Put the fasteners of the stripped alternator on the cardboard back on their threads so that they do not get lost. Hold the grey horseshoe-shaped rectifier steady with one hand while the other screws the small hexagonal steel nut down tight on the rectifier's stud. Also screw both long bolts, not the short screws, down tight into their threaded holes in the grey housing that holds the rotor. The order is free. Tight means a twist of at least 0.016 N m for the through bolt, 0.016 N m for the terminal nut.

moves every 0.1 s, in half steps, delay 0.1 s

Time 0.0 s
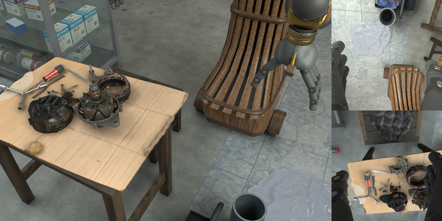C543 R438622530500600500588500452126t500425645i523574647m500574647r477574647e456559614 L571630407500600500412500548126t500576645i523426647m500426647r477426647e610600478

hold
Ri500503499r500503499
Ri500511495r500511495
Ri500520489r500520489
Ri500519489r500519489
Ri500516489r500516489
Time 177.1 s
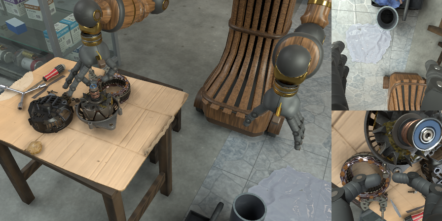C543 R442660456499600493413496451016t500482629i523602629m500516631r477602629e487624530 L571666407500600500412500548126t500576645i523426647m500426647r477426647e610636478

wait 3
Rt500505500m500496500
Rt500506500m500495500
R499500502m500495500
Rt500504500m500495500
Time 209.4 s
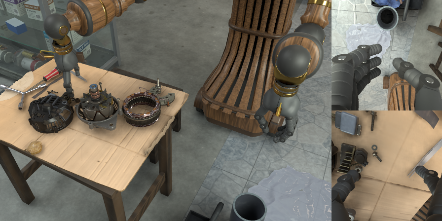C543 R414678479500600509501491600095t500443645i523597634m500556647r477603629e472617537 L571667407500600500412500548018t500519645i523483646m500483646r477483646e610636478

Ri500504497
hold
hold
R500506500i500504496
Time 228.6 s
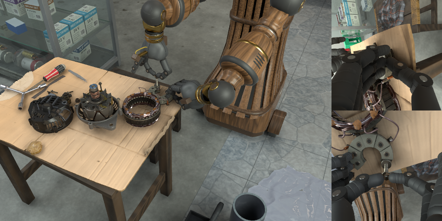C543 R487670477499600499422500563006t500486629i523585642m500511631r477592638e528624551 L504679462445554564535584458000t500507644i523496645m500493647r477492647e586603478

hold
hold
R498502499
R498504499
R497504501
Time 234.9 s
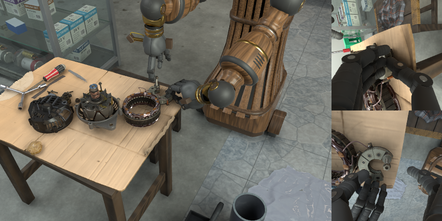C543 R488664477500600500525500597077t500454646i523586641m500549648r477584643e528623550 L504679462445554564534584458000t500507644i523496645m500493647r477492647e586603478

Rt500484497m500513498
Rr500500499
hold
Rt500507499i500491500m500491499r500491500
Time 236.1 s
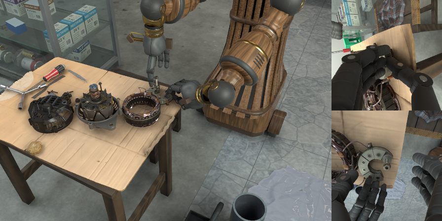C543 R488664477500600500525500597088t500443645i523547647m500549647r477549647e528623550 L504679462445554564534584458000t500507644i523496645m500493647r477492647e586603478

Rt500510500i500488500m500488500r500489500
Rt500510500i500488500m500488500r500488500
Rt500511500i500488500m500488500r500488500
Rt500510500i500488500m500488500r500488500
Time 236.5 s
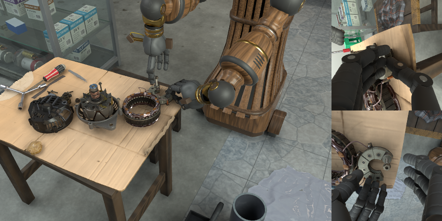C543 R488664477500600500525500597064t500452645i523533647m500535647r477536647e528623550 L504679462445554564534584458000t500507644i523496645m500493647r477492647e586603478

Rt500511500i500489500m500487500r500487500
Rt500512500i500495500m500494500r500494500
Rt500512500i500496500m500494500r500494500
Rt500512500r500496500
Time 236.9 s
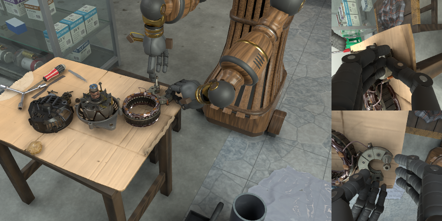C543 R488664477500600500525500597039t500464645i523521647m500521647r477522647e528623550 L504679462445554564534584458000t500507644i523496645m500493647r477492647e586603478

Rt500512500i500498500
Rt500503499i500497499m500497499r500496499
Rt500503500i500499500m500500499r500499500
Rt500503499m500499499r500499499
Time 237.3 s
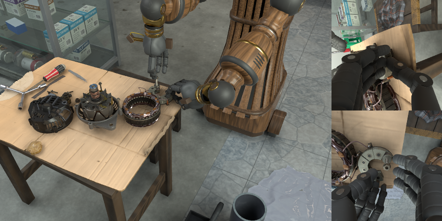C543 R488664477500600500525500597023t500476645i523518646m500517647r477517647e528623550 L504679462445554564534584458000t500507644i523496645m500493647r477492647e586603478

Rt500506498i500498499m500498499r500498499
R500500500500478500500t500501500i500499500m500501500r500501500
R500500500500436500500t500502500i500498500m500499500r500499500
R500500500500408500500t500503499m500499500
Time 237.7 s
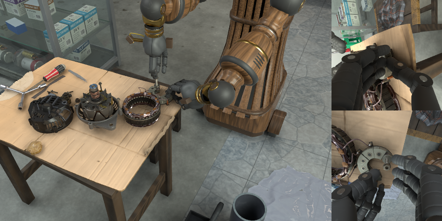C543 R488664477500600500512500599020t500479644i523517646m500517646r477517646e528623550 L504679462445554564534584458000t500507644i523496645m500493647r477492647e586603478

R498500499500400500500t500501501i500502501m500501501r500501501
R498500499500398500500t500500501
R500500500499398502500i500502500
R500500500499398502500r500501500
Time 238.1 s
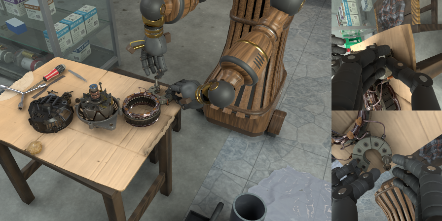C543 R487664477500600500439500579019t500480645i523518647m500517647r477517647e528623550 L504679462445554564534584458000t500507644i523496645m500493647r477492647e586603478

R500500500500398500500
R498500499500400500500
R497500501500400500500
R500500500500398500500
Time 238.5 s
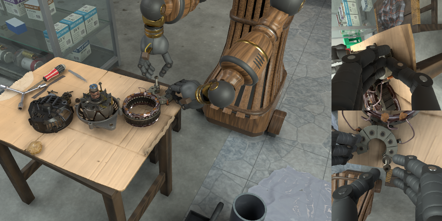C543 R487665477500600500401500514020t500480645i523518647m500517647r477518647e528623550 L504679462445554564534584458000t500507644i523496645m500493647r477492647e586603478

R500500500500398500500
R500500500500400500500
R500500500500400500500
R500500500500398500500
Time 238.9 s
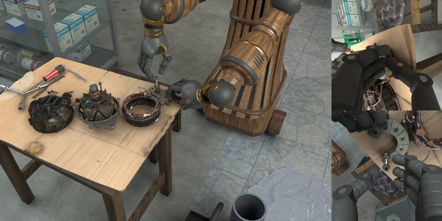C543 R487665477500600500420500440020t500480645i523518647m500517647r477518647e528623550 L504679462445554564534584458000t500507644i523496645m500493647r477492647e586603478

R500500500500398500500
R500500500500422500500
R500500500500464500500
hold
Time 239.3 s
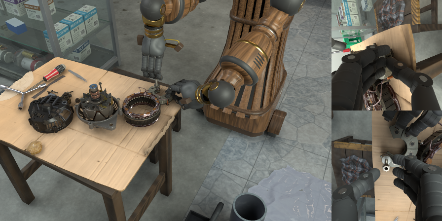C543 R487665477500600500472500404020t500480645i523518647m500517647r477518647e528623550 L504679462445554564534584458000t500507644i523496645m500493647r477492647e586603478

hold
R500502500500458500500
R500504500500414500500
R500504500500402500500
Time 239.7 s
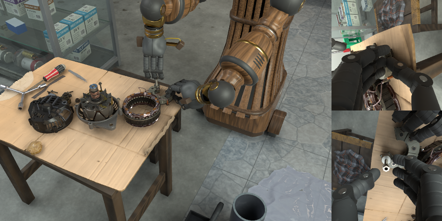C543 R488665477500600500495500400020t500480645i523518647m500517647r477518647e528623550 L504679462445554564534584458000t500507644i523496645m500493647r477492647e586603478

R500506500500402500500
R500506500500400500500
R500506500500400500500
R500504500500400500500
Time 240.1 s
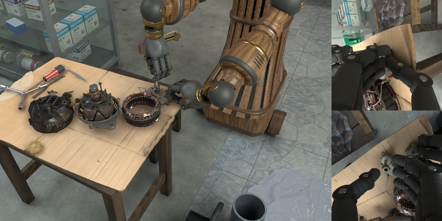C543 R488666477500600500566500425020t500480645i523518647m500517647r477518647e528623550 L504679462445554564534584458000t500507644i523496645m500493647r477492647e586603478

R500504500500400500500
R500506500500400500500
R500506500499402502500
R500504500499402502500
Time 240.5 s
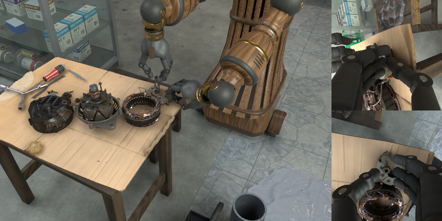C543 R488667477500600500600500492020t500480645i523518647m500517647r477518647e528623551 L504679462445554564534584458000t500507644i523496645m500493647r477492647e586603478

R500504500500400500500
R499506502500400500500
R497506501500406500500
R500502500500440500500
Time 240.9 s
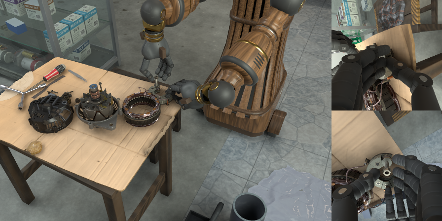C543 R487669477500600500578500563020t500480645i523518647m500517647r477518647e528624551 L504679462445554564534584458000t500507644i523496645m500493647r477492647e586603478

hold
R500500500
R500500500500500500500
hold
R500500500
hold
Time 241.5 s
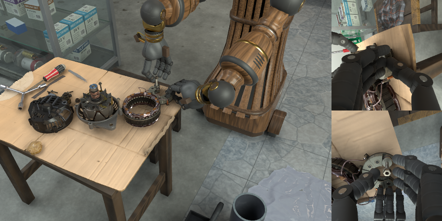C543 R487669477500600500566500575020t500480645i523518647m500517647r477518647e528624551 L504679462445554564534584458000t500507644i523496645m500493647r477492647e586603478

R500502500t500504500i500497500m500496500r500496500
Rt500505500i500495500m500495500r500494500
Rt500505500i500495500m500494500r500494500
Rt500505500i500495500m500497500r500494500
Rt500505500i500495500m500500499r500494500
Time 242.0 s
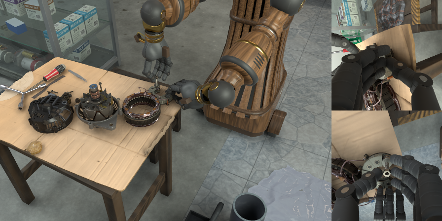C543 R488669477500600500566500575012t500484645i523514647m500514647r477513647e528624551 L504679463445554564534584458000t500507644i523496645m500493647r477492647e586603478

Rt500500499i500495500m500500499r500494500
Rt500500499i500495500r500494499
Ri500495500
Rt500503499i500500499r500499499
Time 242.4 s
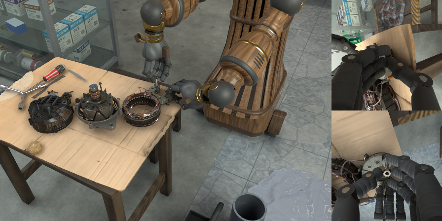C543 R487669477500600500566500575013t500485645i523508647m500515647r477506647e528624551 L504679462445554564534584458000t500507644i523496645m500493647r477492647e586603478

Rt500506498i500499499m500497499r500499499
Rt500509497i500498499m500495499r500497499
Rt500509497i500497499m500495498r500497499
R500500500502504501500m500494498
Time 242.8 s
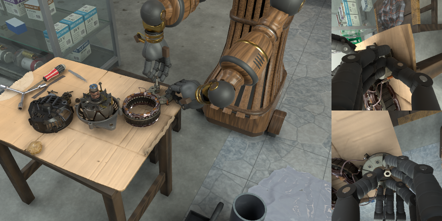C543 R487669477500600500566500575010t500487644i523506646m500515647r477503646e528624551 L504680463445554564534584458000t500507644i523496645m500493647r477492647e586603478

R500500500502538501500m500493497
R500498500500578500500r500499500
R500500500500596500500m500492498
R500500500500598500500
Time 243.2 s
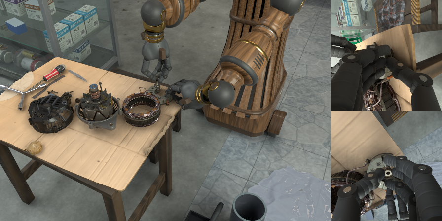C543 R487669477500600500590500544009t500488644i523504645m500515647r477502645e528623551 L504680463445554564534584458000t500507644i523496645m500493647r477492647e586603478

R500498500500598500500
R500500500500598500500i500499500r500499500
R501500498500598500500
R501500498500600500500
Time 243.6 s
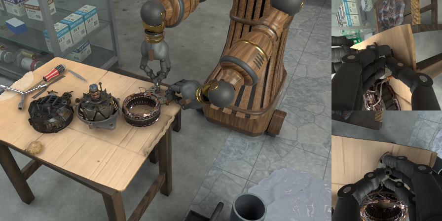C543 R487669477500600500596500470008t500488644i523504645m500515647r477501645e528623551 L504680463445554564535584458000t500507644i523496645m500493647r477492647e586603478

R501500498500600500500
R500500500500598500500
R502500501500598500500t500506498
R503500499500600500500i500499500r500499500
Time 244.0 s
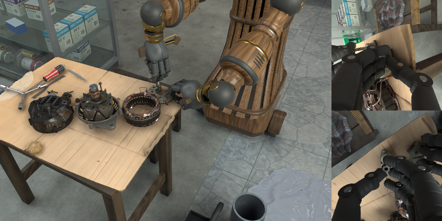C543 R487669477500600501549501413002t500490644i523503645m500510646r477501645e528623551 L504680462445554564535584458000t500507644i523496645m500493647r477491647e586603478

R501500498500600500500m500499499
R501500498497598501500t500506498m500499500
R501502498497598501500
R504502498500598500500
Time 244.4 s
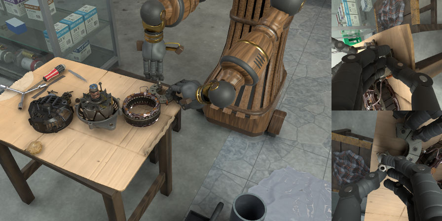C543 R487669477499600500475500403000t500491643i523503645m500508645r477500645e528624551 L504679462445555564535584458000t500508644i523496645m500494646r477491648e586603478

R502500497501598498500t500505498i500499499
R502500497498600499500
R503502499500600500500i500499500
R504502500500600500500m500497499
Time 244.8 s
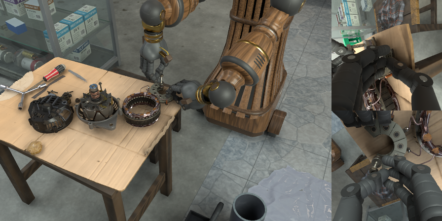C543 R487669477500600500415500447000t500496642i523502644m500510646r477500645e528623551 L504680462445555564535584458000t500507644i523496645m500494646r477490648e586603478

R502502501500598500500i500499500
R502502501500598500500
R502502501500600500500m500496499
R501502503500600500500t500501500
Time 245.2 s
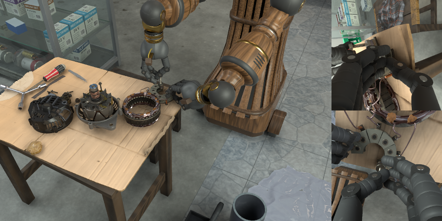C543 R487669476500600500402500521000t500496642i523501645m500510646r477500645e528623551 L504680462445555564535584458000t500507644i523496645m500493646r477491648e586603478

R501500503500598500500t500497502i500502501m500499500r500501501
R500500500500598500500t500501500i500501500m500498499r500498499
R501500498500598500500t500503499i500499500m500496499r500495498
R502500497500600500500t500504498
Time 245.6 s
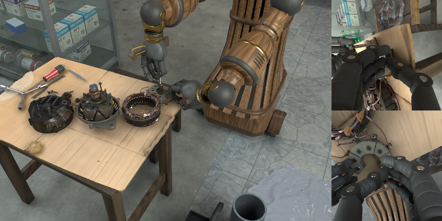C543 R487669477500600501443500582000t500494643i523502645m500509646r477505648e528624551 L504680462445555563535584458000t500507644i523496645m500493646r477491648e586603478

R502500497499600502500r500492497
R500498496499598502500
R499498497500588500500i500499500
R499498497500554500500m500497499r500495497
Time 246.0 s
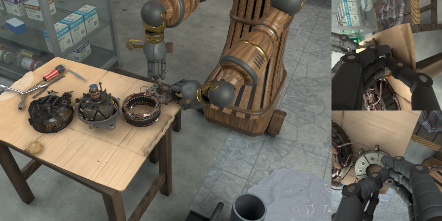C543 R487669477500600500515500599000t500497642i523501645m500508646r477504647e528624551 L504679462445554563535584458000t500507644i523496645m500494646r477491647e586603478

Rr500493497
hold
hold
hold
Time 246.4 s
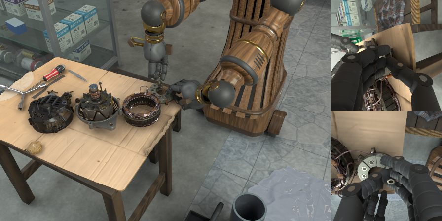C543 R487670477500600501530499595000t500497642i523500645m500508646r477503647e528624551 L504679462445554563535584458000t500507644i523496645m500494646r477491647e586603478

Rt500497501i500505501m500501500r500500499
Rt500489503i500513502m500506501r500509500
Rt500484503i500517502m500509501r500514500
Rt500486502m500508500r500513499
Rm500506499r500510499
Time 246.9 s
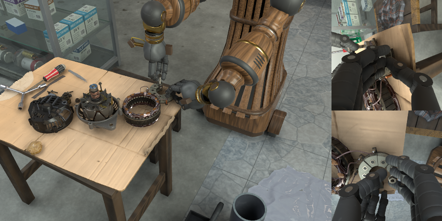C543 R487670477500600501530500595008t500489644i523510646m500514647r477511647e528624551 L504679462445554564535584458000t500507644i523496645m500494646r477491647e586603478

Ri500503500r500504500
hold
R500498500500490500500r500499500
R500500500500454500500m500498499r500499500
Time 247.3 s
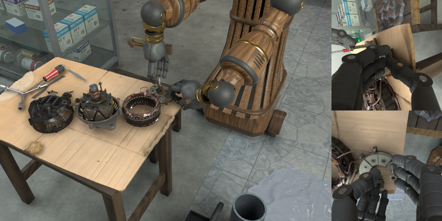C543 R487669477500600500529500596023t500480645i523518647m500521647r477519646e528624551 L504680462445555564535584458000t500507644i523496645m500493646r477491647e586602478

R500500500500418500500m500497499
R499500502500404500500m500497500
R499500502500402500500
R500500500500402500500
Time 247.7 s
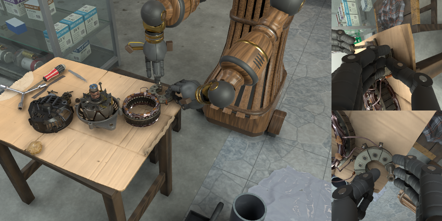C543 R487669477500600500477500597021t500480645i523518647m500519646r477518646e528624551 L504680462445555564535584458000t500507644i523496645m500493647r477491647e586602478

R500500500500402500500
R500500500500402500500
R498500499501400498500
R498500499501400498500
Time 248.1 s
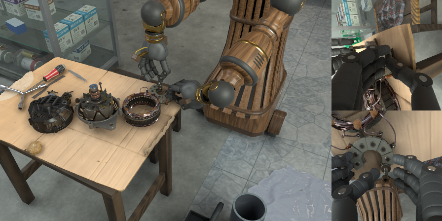C543 R487669477499600500417500555020t500480645i523518647m500518646r477518646e528624551 L504680462445555564535584458000t500507644i523496645m500493647r477491647e586602478

R500500500500402500500
R502500501500402500500
R500498500500402500500t500501500
R497500501500402500500
